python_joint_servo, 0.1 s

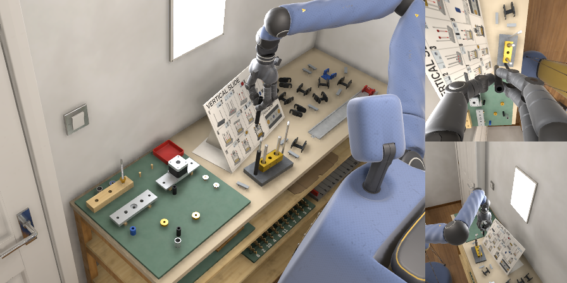R joints 142 48 -126 121 -78 31 -20, 620 -307 1163, -2 1 -100, -100 8 2, 1, tips 0 -14 176, 15 9 177, -15 11 178. Torso joints 665. Base. Camera -219 916 2334, 47 -56 -68, -73 -69 6
arm.servo_j([2.474, 0.838, -2.201, 2.113, -1.357, 0.548, -0.345])
arm.gripper.move(0.001)
arm.move_thumb(0.000, -0.014, 0.176)
arm.move_index(0.015, 0.009, 0.177)
arm.move_middle(-0.015, 0.011, 0.178)
torso.move(0.665)
base.move(0.000, 0.000, 0.000)

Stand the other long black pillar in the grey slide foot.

arm.servo_j([2.537, 0.919, -2.238, 2.153, -1.421, 0.552, -0.408])
arm.gripper.move(0.000)
arm.move_thumb(0.000, -0.010, 0.175)
arm.move_index(0.015, 0.007, 0.177)
arm.move_middle(-0.015, 0.007, 0.177)
torso.move(0.663)
